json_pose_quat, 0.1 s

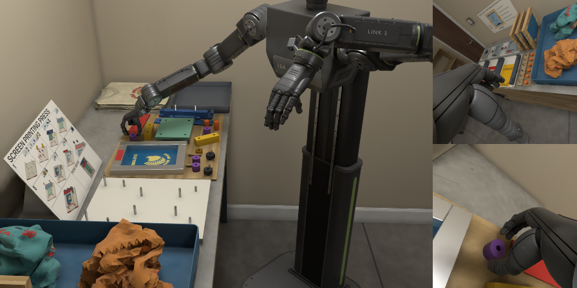R 360 -646 44, 0 0 -100, 50 -86 0, 44, tips 13 11 105, 20 68 105, 5 68 105, -8 34 55, -18 33 50. L 501 285 492, 0 0 -100, -100 0 0, 81, tips 13 10 103, 18 -89 104, 3 -90 105, -11 -90 102, -24 -88 86. Base. Camera 1245 927 962, -57 -67 -48, -76 65 -2
{"right": {"position": [0.360, -0.646, 0.044], "rotation": [0.000, 0.965, 0.261, -0.002], "gripper": 0.044, "thumb": [0.013, 0.011, 0.105], "index": [0.020, 0.068, 0.105], "middle": [0.005, 0.068, 0.105], "ring": [-0.008, 0.034, 0.055], "little": [-0.018, 0.033, 0.050]}, "left": {"position": [0.501, 0.285, 0.492], "rotation": [0.000, 0.707, -0.707, -0.001], "gripper": 0.081, "thumb": [0.013, 0.010, 0.103], "index": [0.018, -0.089, 0.104], "middle": [0.003, -0.090, 0.105], "ring": [-0.011, -0.090, 0.102], "little": [-0.024, -0.088, 0.086]}, "base": [0.000, 0.000, 0.000]}

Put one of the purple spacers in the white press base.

{"right": {"position": [0.360, -0.645, 0.030], "rotation": [0.001, 0.965, 0.261, -0.002], "gripper": 0.036, "thumb": [0.013, 0.015, 0.105], "index": [0.020, 0.062, 0.105], "middle": [0.005, 0.063, 0.105]}}
